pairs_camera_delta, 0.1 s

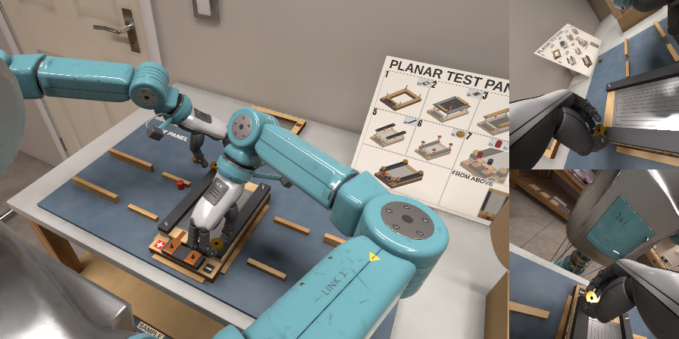R -68 135 656, 0 74 67, -74 45 -50, 17, tips 16 32 124, 24 63 125, 6 64 124. L -94 -19 812, -1 74 67, -98 14 -16, 24, tips 16 -28 124, 24 -68 125, 6 -66 124. Base. Camera 614, 0 -74 -67

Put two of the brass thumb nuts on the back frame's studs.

R: position x=+0 y=+5 z=+4 rotation rx=+0.0 ry=+0.4 rz=+0.3 grip=-15 thumb thumb_x=+1 thumb_y=+15 thumb_z=-5 index index_x=-1 index_y=-7 index_z=-2 middle middle_x=+0 middle_y=-8 middle_z=-3 | L: position x=+1 y=-1 z=+0 rotation rx=-0.1 ry=-16.2 rz=-15.0 grip=+7 thumb thumb_x=+0 thumb_y=+4 thumb_z=+0 index index_x=+0 index_y=-1 index_z=+0 middle middle_x=+0 middle_y=-3 middle_z=+0 | base forward=+0 left=+0 turn_left=+0.0
